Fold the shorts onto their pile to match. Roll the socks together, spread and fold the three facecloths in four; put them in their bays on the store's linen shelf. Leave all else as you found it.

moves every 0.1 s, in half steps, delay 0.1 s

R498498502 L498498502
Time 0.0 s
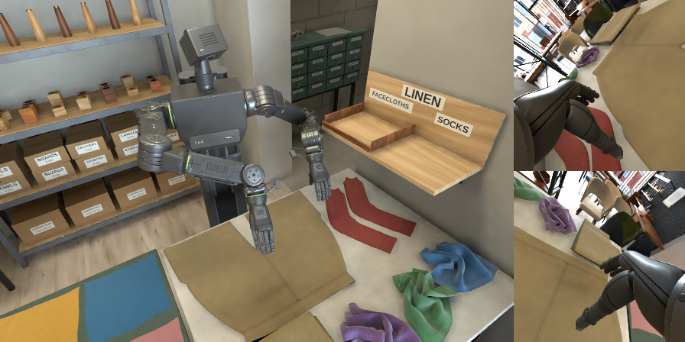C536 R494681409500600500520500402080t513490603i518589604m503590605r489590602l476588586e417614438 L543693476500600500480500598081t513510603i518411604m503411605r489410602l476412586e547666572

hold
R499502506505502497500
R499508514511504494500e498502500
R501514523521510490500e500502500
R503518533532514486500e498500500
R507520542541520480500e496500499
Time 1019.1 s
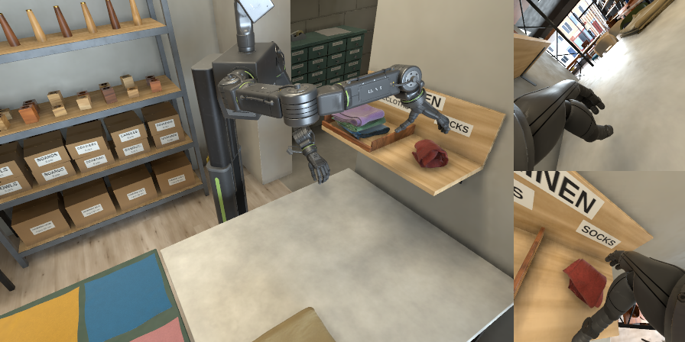C536 R615622453496600500600504502080t513472592i518606593m503606594r489607592l475601575e521583432 L551704506512596475460528587029t513482605i518440606m503440605r489438602l477438592e538662613

R453492498
R451494498500502498500
R451494498500500498500
R449494497500500498500e456498476
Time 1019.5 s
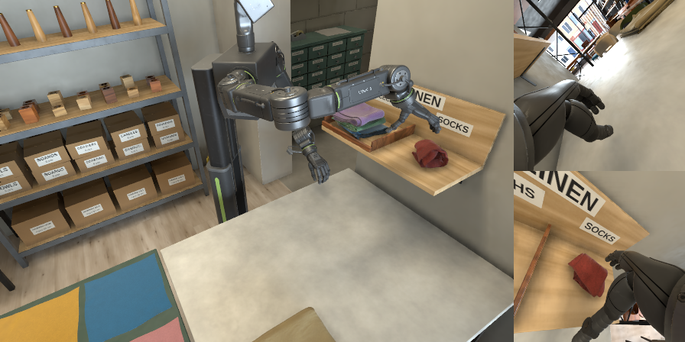C536 R606621452498600500600502501080t513472592i518606593m503606594r489607592l475601574e513583427 L551704506512596475460528587029t513482605i518440606m503440605r489438602l477438592e538662613

R447496497500500498500e456494478
R445496498500500498500e452498477
R445496498500500498500
R451496498500502498500l500501499
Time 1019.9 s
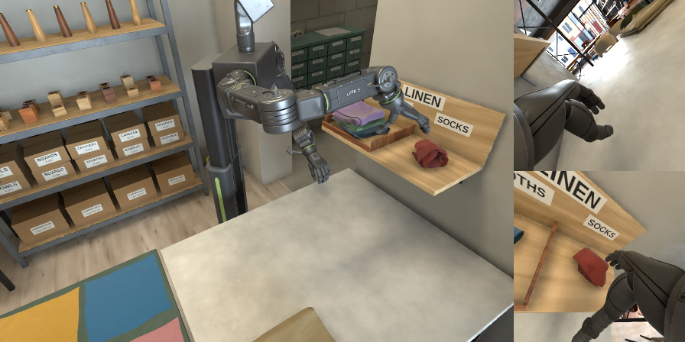C536 R599620451499600500600501501080t513472592i518606593m503606594r489607592l475602574e507583424 L551704506512596475460528587029t513482605i518440606m503440605r489438602l477438592e538662613

R462498498
hold
R487500501500500500500
hold
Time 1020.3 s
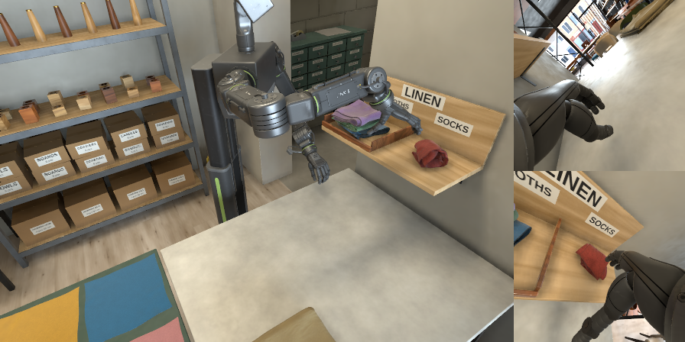C536 R594620450500600500600500500080t513472592i518606593m503606594r489607592l475602573e501583421 L551704506512596475460528587029t513482605i518440606m503440605r489438602l477438592e538662613

hold
hold
hold
B493500500
B481500500
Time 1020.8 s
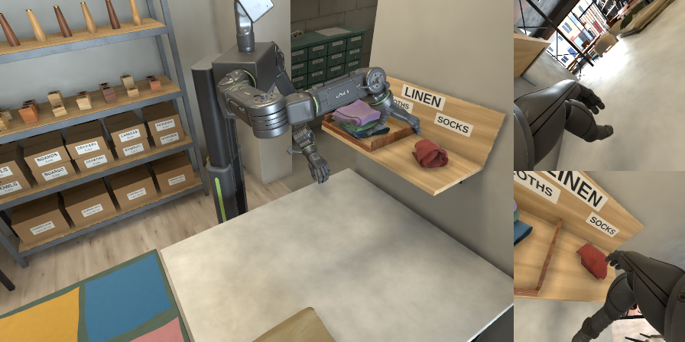C536 R593620450500600500600500501080t513472592i518606593m503606594r489607592l475602573e501583421 L551704506512596475460528587029t513482605i518440606m503440605r489438602l477438592e538662613

B467500500
B455500500
B445500500
B438500500
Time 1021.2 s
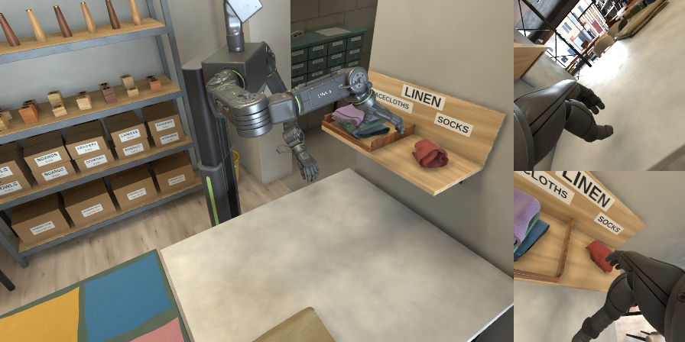C536 R576620456500600500600500501080t513472592i518606593m503606594r489607592l475602573e483583426 L534704512512596475460528587029t513482605i518440606m503440605r489438602l477438592e520662619

B435500500
B435500501
B438500501
B445500500
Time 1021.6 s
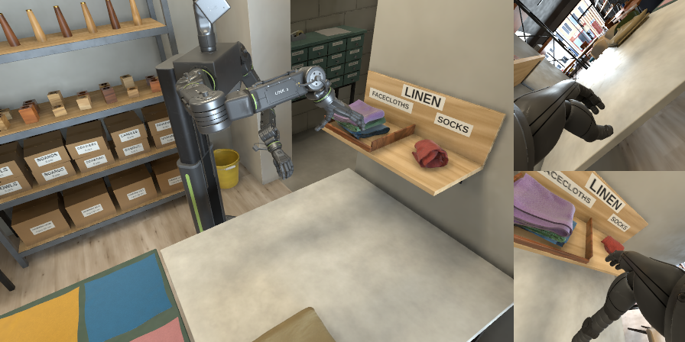C536 R551620464500600500600500501080t513472592i518606593m503606594r489607592l475602573e459583434 L508704520512596475459528587029t513482605i518440606m503440605r489438602l477438592e495662626

B454500500
B466500500
B479500500
hold
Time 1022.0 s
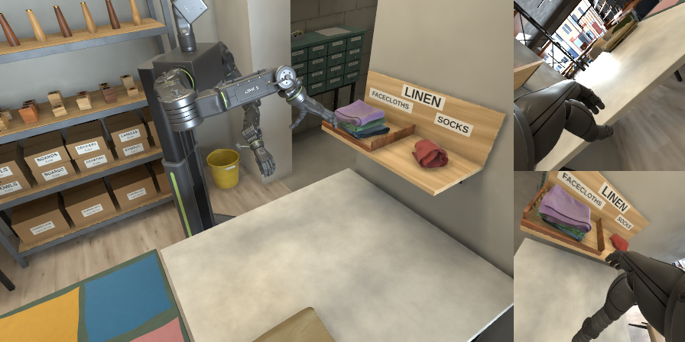C536 R535620469500600500600500501080t513472592i518606593m503606594r489607592l475602573e444584439 L493703524512596475460528587029t513482605i518440606m503440605r489438602l477438592e481662631

hold
hold
hold
hold
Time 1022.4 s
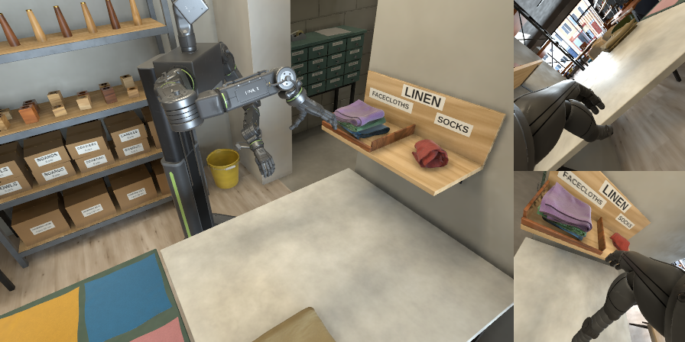C536 R537621468500600500600500501080t513472592i518606593m503606594r489607592l475602573e444584439 L494704524511596475459527587029t513482605i518440606m503440605r489438602l477438592e481662631

hold
hold
hold
hold
